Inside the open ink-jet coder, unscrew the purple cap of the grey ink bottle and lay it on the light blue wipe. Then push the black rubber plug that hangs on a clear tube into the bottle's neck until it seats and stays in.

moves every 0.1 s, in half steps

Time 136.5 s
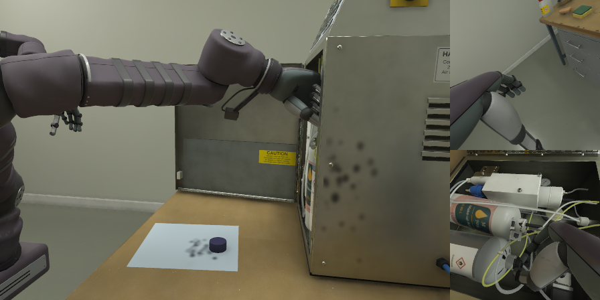C510 R553515397568556453560493580004t516526640i515552640m507537566r491536558l477535552e421500355 L365531523500600500485500401114t515524637i521391641m504391641r487390636l472389618e276468460

Rt500517495i503486494
hold
hold
R499502504494500500500
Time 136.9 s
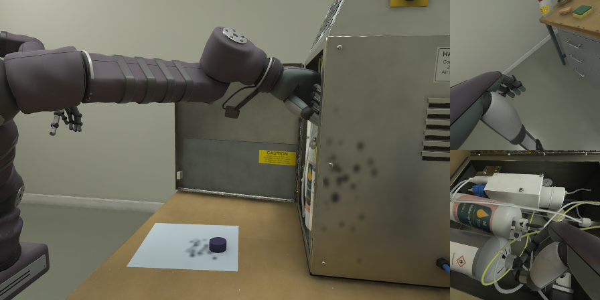C510 R553515397567557453560495580004t517526640i515552640m507537566r491536558l477535552e421499357 L365531523500600500485500401114t515524637i521391641m504391641r487390636l472389618e276468460

R499504504491500504500
R499508506486500507500
R499510506486500507500
R499512504
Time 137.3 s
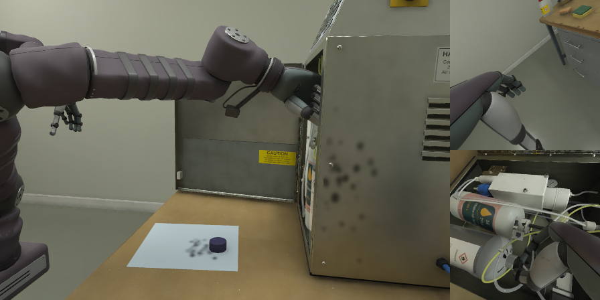C510 R553515397566555449560502580004t516526640i515552640m507537566r491536558l477535552e422497359 L365531523500600500485500401114t515524637i521391641m504391641r487390636l472389618e276468460

R500514502
R500514502495500503500
hold
hold
